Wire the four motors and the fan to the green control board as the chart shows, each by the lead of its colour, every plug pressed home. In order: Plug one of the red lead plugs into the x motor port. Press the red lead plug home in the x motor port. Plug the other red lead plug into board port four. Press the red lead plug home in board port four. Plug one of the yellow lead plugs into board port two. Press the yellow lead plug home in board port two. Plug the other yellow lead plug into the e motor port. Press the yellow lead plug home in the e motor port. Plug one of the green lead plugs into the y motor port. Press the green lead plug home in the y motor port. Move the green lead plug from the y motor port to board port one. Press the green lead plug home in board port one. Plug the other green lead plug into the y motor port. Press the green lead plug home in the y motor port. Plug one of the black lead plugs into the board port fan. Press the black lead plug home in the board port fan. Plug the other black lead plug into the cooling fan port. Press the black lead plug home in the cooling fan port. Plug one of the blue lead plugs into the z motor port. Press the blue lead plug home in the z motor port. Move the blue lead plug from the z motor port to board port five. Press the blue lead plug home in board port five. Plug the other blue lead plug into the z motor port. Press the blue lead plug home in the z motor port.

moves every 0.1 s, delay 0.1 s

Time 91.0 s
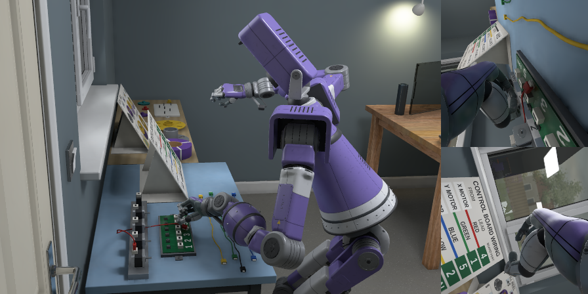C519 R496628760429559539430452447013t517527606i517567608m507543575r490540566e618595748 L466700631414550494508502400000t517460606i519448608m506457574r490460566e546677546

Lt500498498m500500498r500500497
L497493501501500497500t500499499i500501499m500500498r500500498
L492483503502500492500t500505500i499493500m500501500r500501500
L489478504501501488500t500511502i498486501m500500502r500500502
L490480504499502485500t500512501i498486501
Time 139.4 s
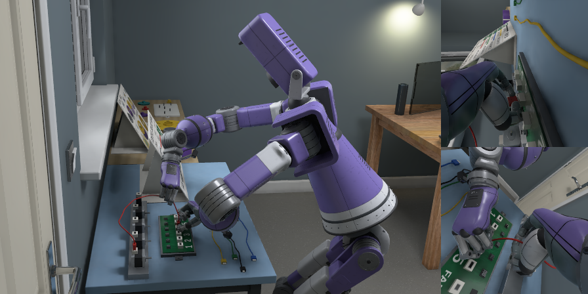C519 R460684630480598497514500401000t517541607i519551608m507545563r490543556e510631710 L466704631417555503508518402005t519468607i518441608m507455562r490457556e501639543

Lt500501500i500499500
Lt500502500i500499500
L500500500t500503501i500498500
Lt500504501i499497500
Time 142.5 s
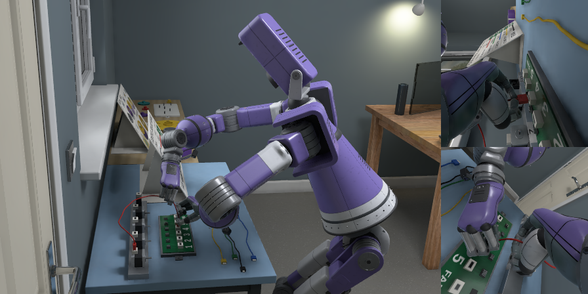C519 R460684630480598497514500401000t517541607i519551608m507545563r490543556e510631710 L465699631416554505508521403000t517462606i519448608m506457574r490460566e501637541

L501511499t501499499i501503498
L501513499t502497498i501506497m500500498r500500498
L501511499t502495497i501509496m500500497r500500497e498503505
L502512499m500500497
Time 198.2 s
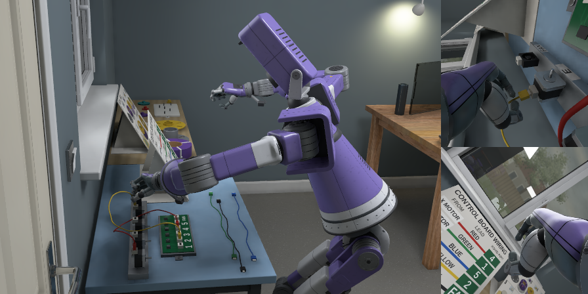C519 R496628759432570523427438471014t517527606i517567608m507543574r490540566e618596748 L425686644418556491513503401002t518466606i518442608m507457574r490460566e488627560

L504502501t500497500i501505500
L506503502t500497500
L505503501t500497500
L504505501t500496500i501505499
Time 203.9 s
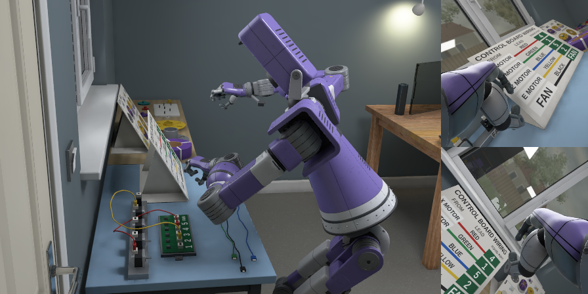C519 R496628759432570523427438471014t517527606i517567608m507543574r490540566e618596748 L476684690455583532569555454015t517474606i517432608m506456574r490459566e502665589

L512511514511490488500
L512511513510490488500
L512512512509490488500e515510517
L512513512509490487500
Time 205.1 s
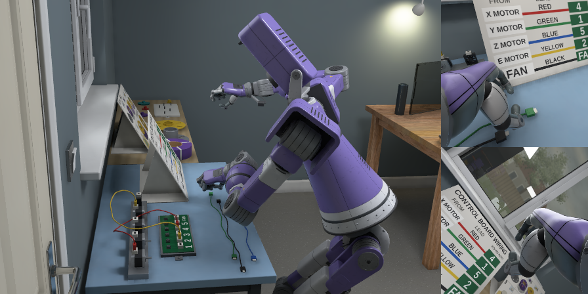C519 R496628759432570523427438471014t517527606i517567608m507543574r490540566e618596748 L493702705485586550599511511015t517474606i517432608m506456574r490459566e520675610

L507509504502494493500e500496508
hold
L501501500
hold
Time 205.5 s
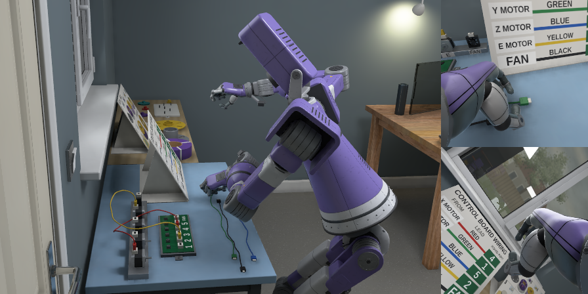C519 R496628759432570523427438471014t517527606i517567608m507543574r490540566e618596748 L497706707490585551598500520015t517474606i517432608m506456574r490459566e520674613

hold
L498502503499503500500e493496500
L496506507499508500500e484490499
L494508509498511501500e479486499
L494509509498512500500e479485499
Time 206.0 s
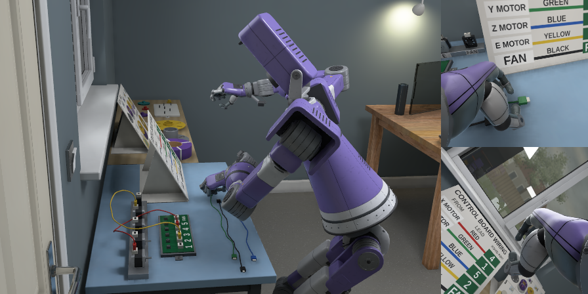C519 R496628759432570523427438471014t517527606i517567608m507543574r490540566e618596748 L496707709492586551599500516015t517474606i517433608m506456574r490459566e518672613

L495509508499508500500e487489501
L496510506
L498510504500501500500
L499508502
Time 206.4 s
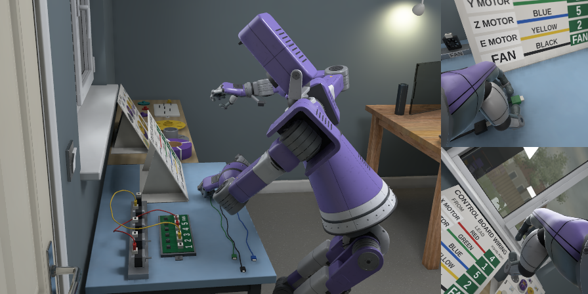C519 R496628759432570523427438471014t517527606i517567608m507543574r490540566e618596748 L494711712497587550600501504015t517474606i517433608m506456574r490459566e512668614

L500503501
Lt500500501
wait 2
L500503500t500497501i500504501
Lt500496501
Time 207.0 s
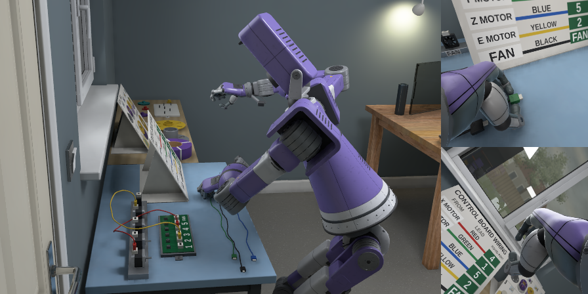C519 R496628759432570523427438471014t517527606i517567608m507543574r490540566e618596748 L494713713498587550600500504014t517473606i517433607m506456574r490459566e513668614

Li500505500
L500504500t500497500i501505500
Li501505500
L500503500t499498500i500505500
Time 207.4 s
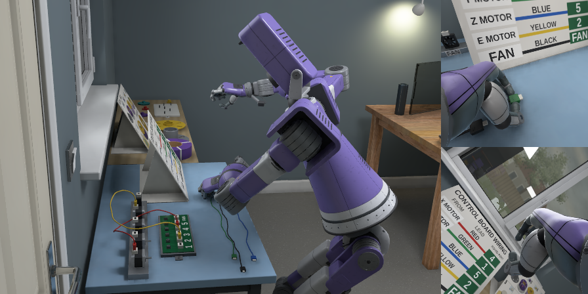C519 R496628759432570523427438471014t517527606i517567608m507543574r490540566e618596748 L494713713498587550600501504008t518470606i518437608m506456574r490459566e513668614

L500500500t499497500i500505500
L500496499t499500499i500501499
L500492499t500496498i501504497m500500498r500500498
L500487500t501495497i501505496m500500497r500500497
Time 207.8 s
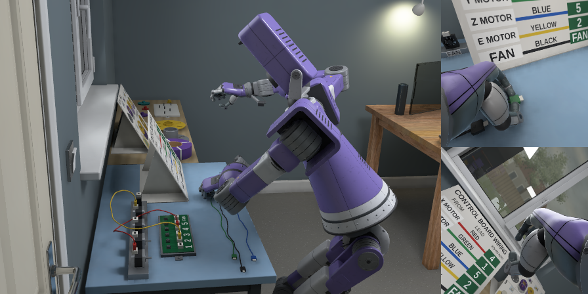C519 R496628759432570523427438471014t517527606i517567608m507543574r490540566e618596748 L494712712498587550600500504006t517469606i518441608m507456574r490459566e513668614

L500484501t501497499i501503499m500500497
L500483501t500497499i501504499m500500497r500500497e494494501
L500489500m500500497r500500497
Lm500500497
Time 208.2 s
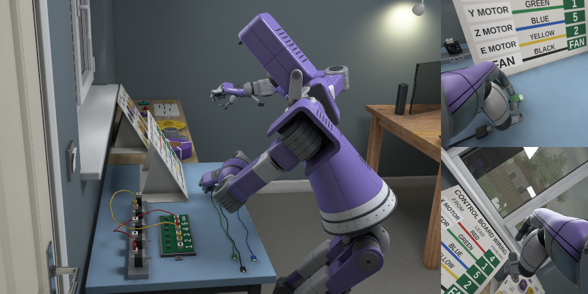C519 R496628759432570523427438471014t517527606i517567608m507543574r490540566e618596748 L494706713498587550600501504004t518467606i519440608m507456570r490459563e512667615

Li500505498m500500497r500500497
hold
L499498499500501500500t500497498i501506497m500500497r500499497
L494490492501505504500t501494497i502508496
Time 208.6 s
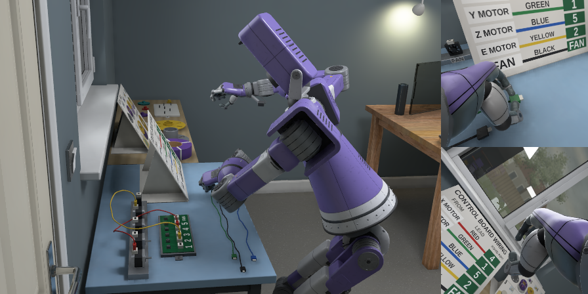C519 R496628759432570523427438471014t517527606i517567608m507543574r490540566e618596748 L494705713498587550600500504004t518467606i518440608m507456567r490459559e511666615

L489480483503509508500t501493496i502509495m500499498r500499498
L486473476503512511500t501492496i502510494m500499498r500499498
L486470473503513512500t500492496e476487459
L485467471502514513500t500490495i501512493e475482456
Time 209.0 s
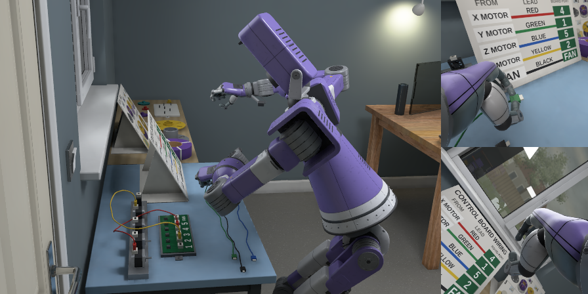C519 R496628759432570523427438471014t517527606i517567608m507543574r490540566e618596748 L490698707495585553599510493005t519467606i519441608m507455564r490458557e505665605

L485467470502513513500t501488494i502513492e479480457
L486466470501512514500t501486492i503515491r500499500e483479457
L486466469500511515500t501484491i503516490e486477458
L485464468499511516500t501485492m500500499e488475458
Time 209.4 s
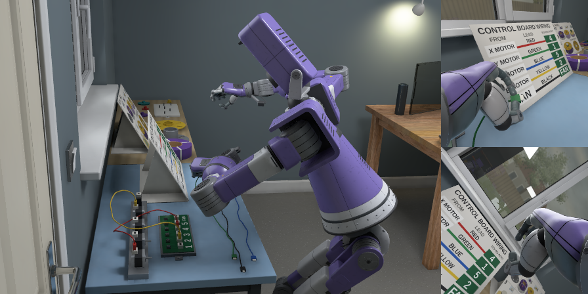C519 R496628759432570523427438471014t517527606i517567608m507543574r490540566e618596748 L483682693488581557591532474004t518467606i522441608m507455563r490457556e496657588

L486465469498510516500e491474459
L486465469498508517500e494473461
L486465469498507517500e497472462
L486464468497507517500e500471462
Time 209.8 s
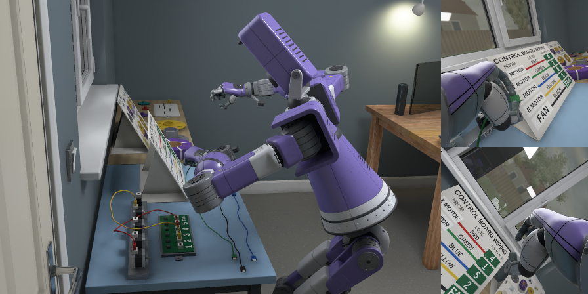C519 R496628759432570523427438471014t517527606i517567608m507543574r490540566e618596748 L477669682478579558579549463004t518467606i520441608m507455562r490457556e491646571

L486464469496506518500t502487493i501514491r500500499e502471463
L487465470496505518500t501492496i500510494
L487466470495504518500t502493497i500509495
L487467470495503518500
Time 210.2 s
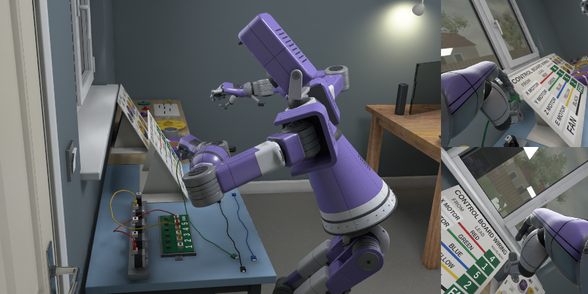C519 R496628759432570523427438471014t517527606i517567608m507543574r490540566e618596748 L470653668461573557558567453005t518467606i519441608m507455562r490457555e491635555

L486467470494502518500t501493496
L486468470494501518500e514475472
L487470471493500518500
L487473471493499517500
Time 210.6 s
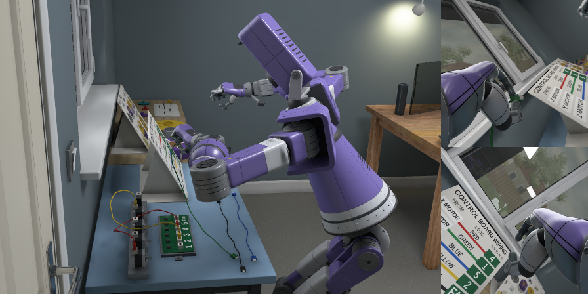C519 R496628759432570523427438471014t517527606i517567608m507543574r490540566e618596748 L464640657447566553540575447005t519467606i519441608m507455562r490457555e496625542

L487475470492499517500
L486478470491498516500
L486482469490497516500
L485488468489497515500
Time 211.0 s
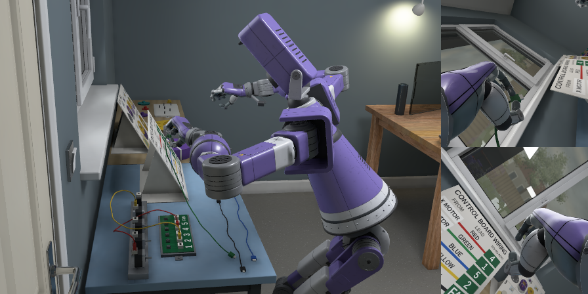C519 R496628759432570523427438471014t517527606i517567608m507543574r490540566e618596748 L457628643429554544520576438005t519467606i519441608m507455562r490457555e504618532

L485496467488497513500t500492496e522490482
L484506466486496511500t500493496
L484516466484496509500
L483528466483496507500
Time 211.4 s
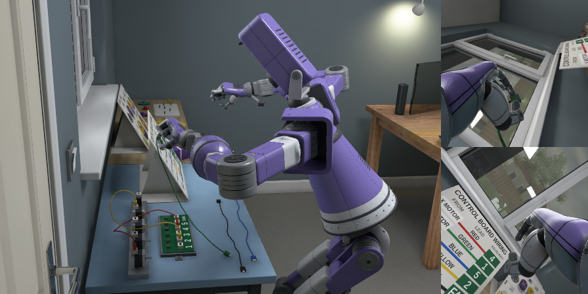C519 R496628759432570523427438471014t517527606i517567608m507543574r490540566e618596748 L449628629417547531509567426005t519467606i519441608m507455562r490457555e512614524

L484535468483497504500
L486542469483497502500
L487544471484498501500
L489545474485499500500
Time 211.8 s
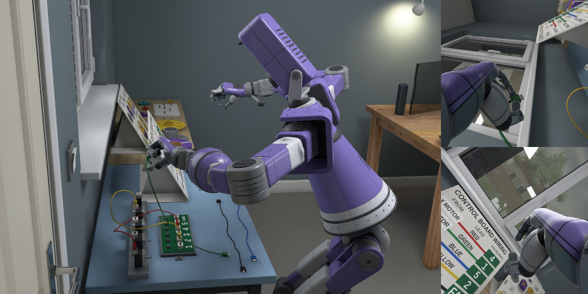C519 R496628759432570523427438471014t517527606i517567608m507543574r490540566e618596748 L443643615413547517509548413005t519467606i519441608m507455562r490457555e519616520

L489546474484499499500
L490546476485499499500e499501500
L491548477485499499500
L492548478485500499500t500492496
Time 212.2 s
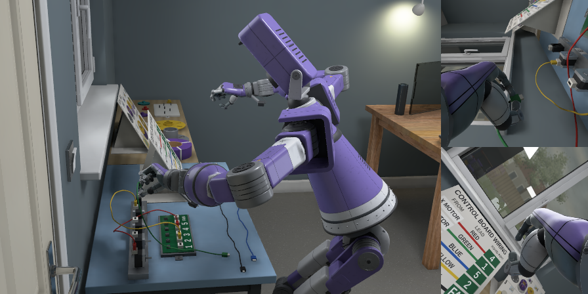C519 R496628759432570523427438471014t517527606i517567608m507543574r490540566e618596748 L438662604413549505510528404005t519467606i519441608m507455562r490457555e520618520

L493549479486500498500t500493496
L495542484489501499500t500492496
L497536489492501499500t500493496
L499526495
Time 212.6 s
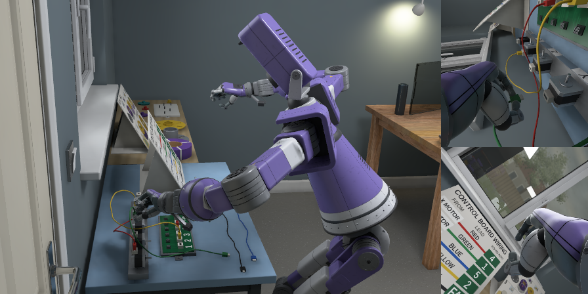C519 R496628759432570523427438471014t517527606i517567608m507543574r490540566e618596748 L435681596413549497509510401005t519467606i519441608m507455562r490457555e518621521

L500520500
L500511501501499500500
L500504501
hold
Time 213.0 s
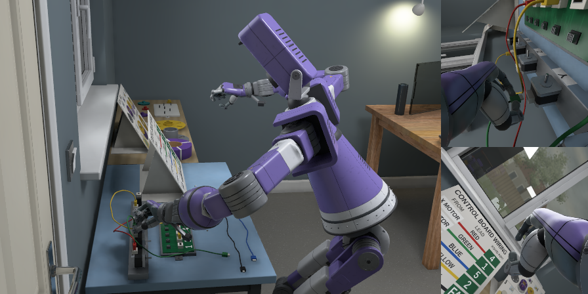C519 R496628759432570523427438471014t517527606i517567608m507543574r490540566e618596748 L435688596413550496510509401005t519467606i519441608m507455562r490457555e516625523

hold
L501502499496502502500
L501504498494503503500
L501503499495503503500
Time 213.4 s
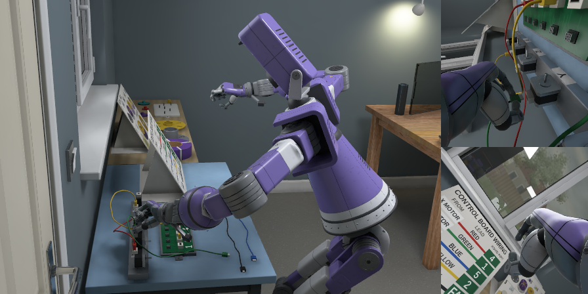C519 R496628759432570523427438471014t517527606i517567608m507543574r490540566e618596748 L435688596412548496508506400005t519467606i519441608m507455562r490457555e516625523

L501501500498501501500
L500500500
hold
hold
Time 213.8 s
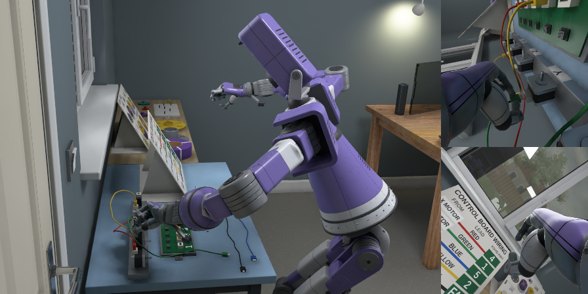C519 R496628759432570523427438471014t517527606i517567608m507543574r490540566e618596748 L435688596412547496506503400005t519467606i519441608m507455562r490457555e516625523

L500501500500498501500
L501501500500496501500
L501502500500497501500
L500502500
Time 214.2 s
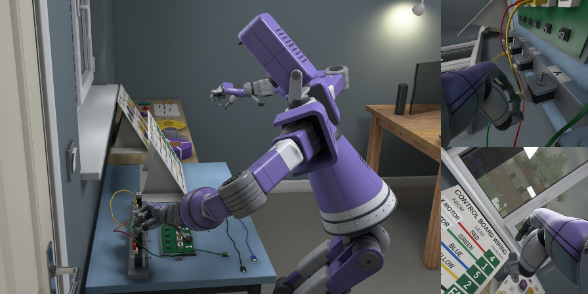C519 R496628759432570523427438471014t517527606i517567608m507543574r490540566e618596748 L435689596411546493510503401005t519467606i519441608m507455562r490457555e516626523

L500503499
L500503499
L500503500
Lt500492496i502510494
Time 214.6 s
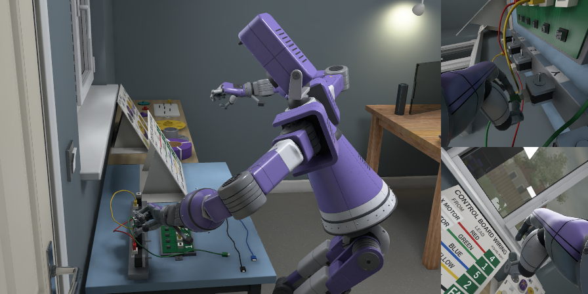C519 R496628759432570523427438471014t517527606i517567608m507543574r490540566e618596748 L435690595411545493510503401005t519467606i519441608m507455562r490457555e516626524

L500502500t500490495i502512493r500500501
Lt500488494i502513492
Lt501486492i502515490
Lt501484491i503517489
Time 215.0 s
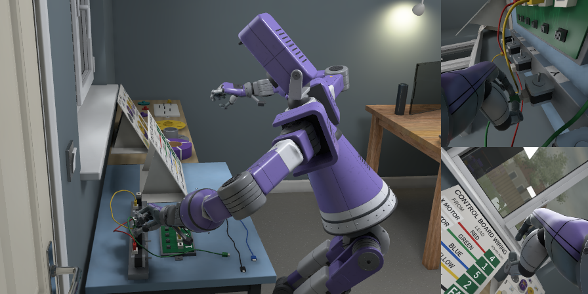C519 R496628759432570523427438471014t517527606i517567608m507543574r490540566e618596748 L435690595411545493510503401005t518467606i518441608m507455562r490457556e516627524

Lt502483490i504518488
L500501500
hold
L500502501
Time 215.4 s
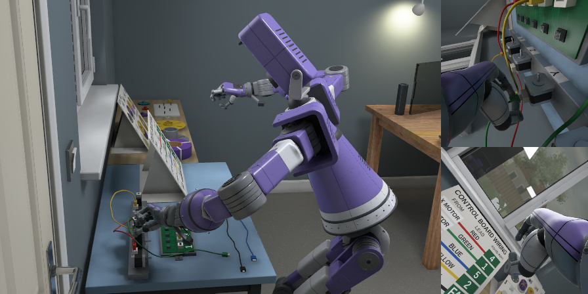C519 R496628759432570523427438471014t517527606i517567608m507543574r490540566e618596748 L435690595411545492510503401005t518467606i518441608m507455562r490457556e516627524

L500504501
L500505501e496500503
L501506501
L501508502
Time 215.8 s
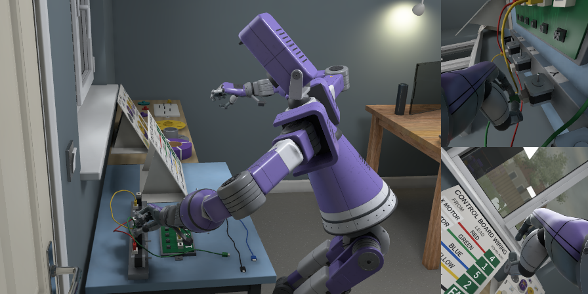C519 R496628759432570523427438471014t517527606i517567608m507543574r490540566e618596748 L435690596411545492510503401005t518467606i518441608m507455562r490457556e515627524

L501509502
hold
hold
hold
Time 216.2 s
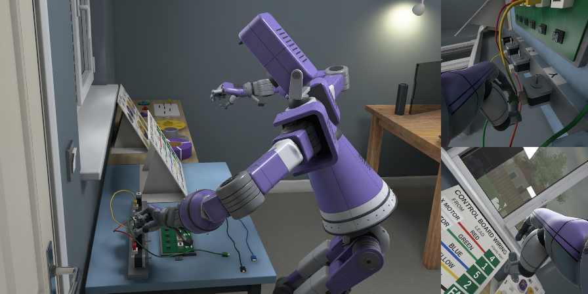C519 R496628759432570523427438471014t517527606i517567608m507543574r490540566e618596748 L435691596411545493510503401004t516467606i518440608m507455562r490457556e515627525

L500503500t502491496i502510495
L500501500t501500500i500501500
Lt500501500i500499500
L499501500t500502500i500498500
Lt500503501i500498500
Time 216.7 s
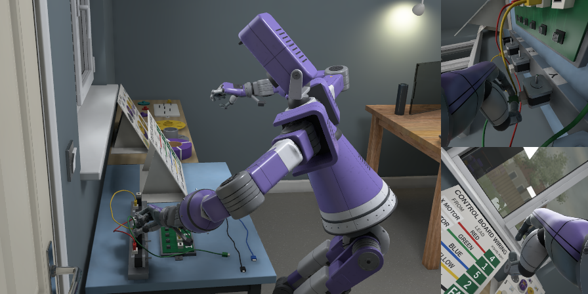C519 R496628759432570523427438471014t517527606i517567608m507543574r490540566e618596748 L435691596411545493510503401005t516467606i518440609m507455562r490457556e515627525

Lt500504501i500497500
Lt500504500
L500499500t501501499i500497499m500501504r500502504
L500494499501500500500m500501506r500501505
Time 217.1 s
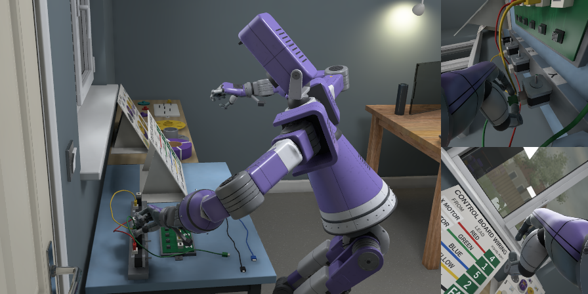C519 R496628759432570523427438471014t517527606i517567608m507543574r490540566e618596748 L435691596411545493510503401011t516472607i518437609m507455562r490457556e515627525

L499489499502500500500m500500506r500501505
L498487499503500501500m500500506r500501505
L498488499t501500500m500500506r500501504
L498492499r500501504
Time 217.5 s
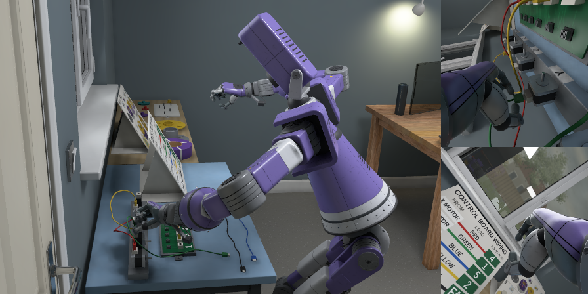C519 R496628759432570523427438471014t517527606i517567608m507543574r490540566e618596748 L434688596411545494510506401011t517471606i518435608m507456569r490458562e516626524

L499497500501500500500
L500500500
hold
Lt500497500i500503500m500500501
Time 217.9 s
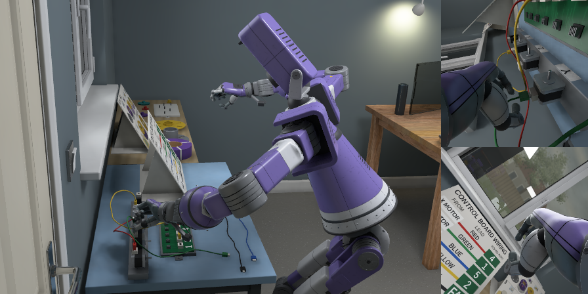C519 R496628759432570523427438471014t517527606i517567608m507543574r490540566e618596748 L434686596411545494510507401011t518471606i518435608m507456574r490459566e516625523

L499500501t500495500i500505500
L499500502i500505500
Li501505500
Li501505500
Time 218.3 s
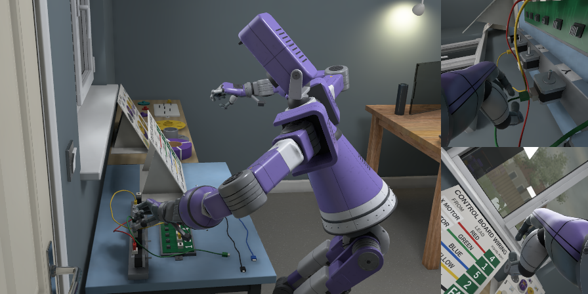C519 R496628759432570523427438471014t517527606i517567608m507543574r490540566e618596748 L434686596411545494510507401005t518467606i518439608m507456574r490459566e516625523

Lt500499500i501505500
Lt500498500i500505500
L500501499t500497500i500505500
L501503498t500497500i500504500
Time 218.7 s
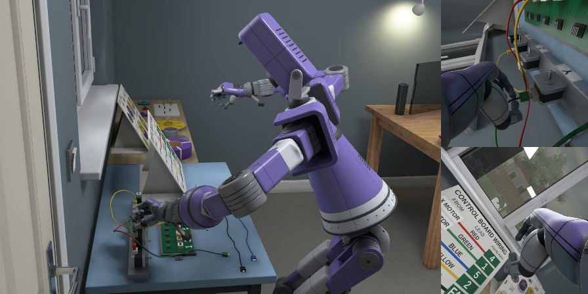C519 R496628759432570523427438471014t517527606i517567608m507543574r490540566e618596748 L434686596411545494510507401000t518466606i519445608m507456574r490459566e516625523

L502504498t500496500i501505499
L502504499i501505498
L502505499t501496500i501505498
L501507499t501495500
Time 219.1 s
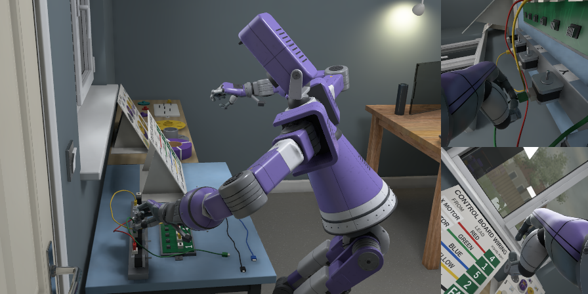C519 R496628759432570523427438471014t517527606i517567608m507543574r490540566e618596748 L434687596411545494510507401000t517463607i519448608m507456574r490459566e516626523

L501508499t501499499i500502499
L502510499t501497497i501504497m500500498r500500499
L503512499t502494496i502507495m500500497r500500497
L503514499m500500497
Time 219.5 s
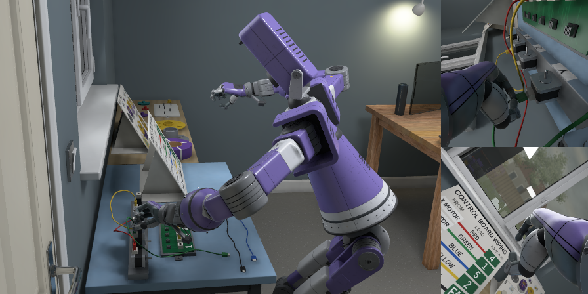C519 R496628759432570523427438471014t517527606i517567608m507543574r490540566e618596748 L434687595410544494510508401000t516462607i519449608m507456574r490459566e517626523

Lm500500497r500500497
Li497506498m500500497r500500497
Li497505498m500500497
Lm500500497r500500497
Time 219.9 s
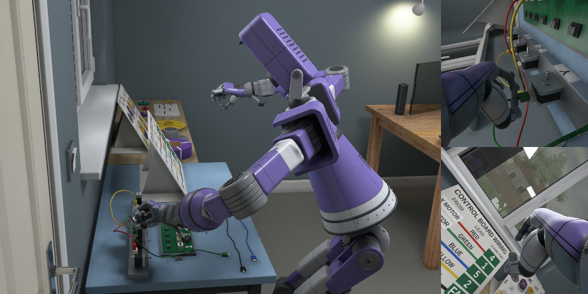C519 R496628760432570523427438471014t517527606i517567608m507543574r490540566e618596748 L434687596410543495510509401000t518462606i523450606m507456570r490459562e516627524

Lm500500497
Li501507497m500500497r500499497
Lm500500497r500499497
Lm500500497
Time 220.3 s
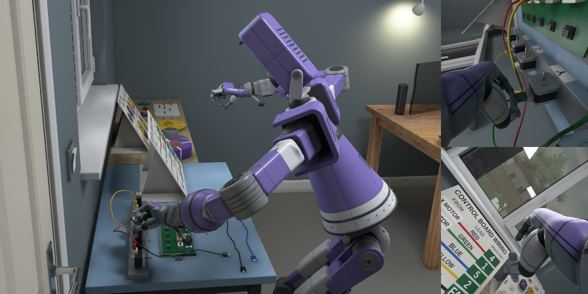C519 R496628759432570523427438471014t517527606i517567608m507543574r490540566e618596748 L434688595410544495510508401000t517460605i519449607m507456566r490459559e516627523

hold
L501506499t501499499i500501499m500500501r500500502
L500502500t501507502i499491501m500502504r500501505
L500501500t500512501i498485501m499500506r500501505
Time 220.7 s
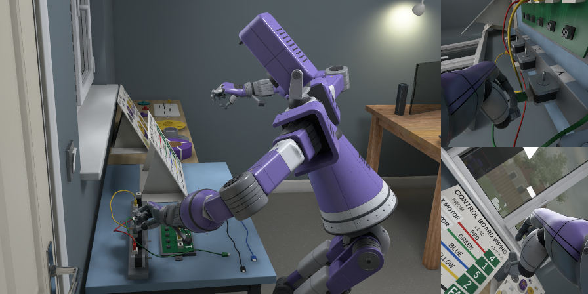C519 R496628759432570523427438471014t517527606i517567608m507543574r490540566e618596748 L434688595411545494510508401000t517461606i519449607m507456564r490458557e516627523

Lt500511500i498485501m499500505r500501506
Lt501511501i499491500m500500506r500501505
L500499500t500504500m500500505r500500504
L503495501499499500500
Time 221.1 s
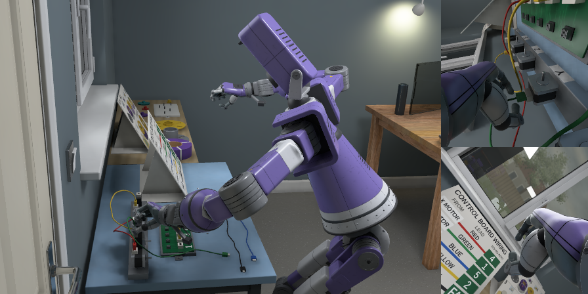C519 R496628759432570523427438471014t517527606i517567608m507543574r490540566e618596748 L434688595411545494510507401013t517473606i517433608m506457571r490460564e516626523

L506491502498498499500t500499500i500501500
L508488502498498498500
L508489502498498498500
L508489502498498498500
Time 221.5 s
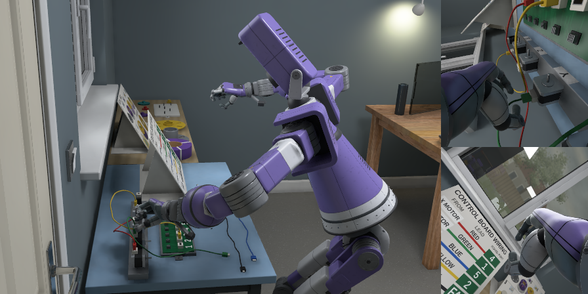C519 R496628759432570523427438471014t517527606i517567608m507543574r490540566e618596748 L437685596412546492512505401014t517474606i517433607m506457574r490460566e517624523

L509490502498498497500
L508489502498498497500
L508490502498498497500
L505494502
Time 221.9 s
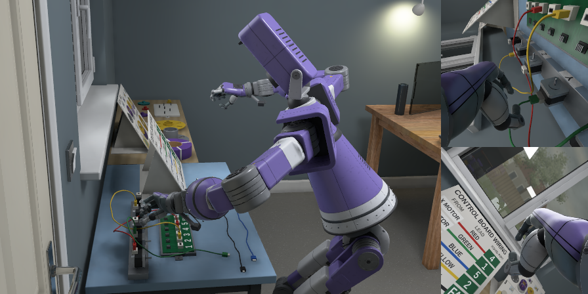C519 R496628759432570523427438471014t517527606i517567608m507543574r490540566e618596748 L440681596413549488515502401014t517474606i517433607m506457574r490460566e518621521

hold
L500500500
L500500500499500500500
hold
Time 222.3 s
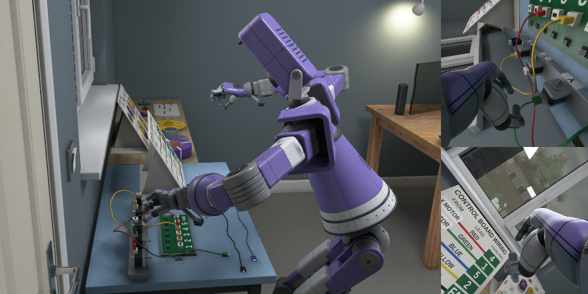C519 R496628759432570523427438471014t517527606i517567608m507543574r490540566e618596748 L441679597414550486516500401014t517474606i517433607m506457574r490460566e518620521

L500500500500500500500
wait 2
Li500500501
Lt500502504i499496506
Lt500512514i497484515
Lt500526518i498471516
